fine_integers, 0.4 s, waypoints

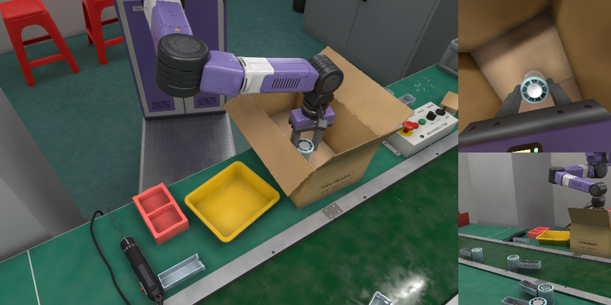R 656 369 67, 0 0 -100, 12 -99 0, 56. Camera 1284 59 802, -65 9 -75, 13 99 0
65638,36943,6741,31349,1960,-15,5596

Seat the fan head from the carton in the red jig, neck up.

65648,36961,6327,30913,5519,-39,4002
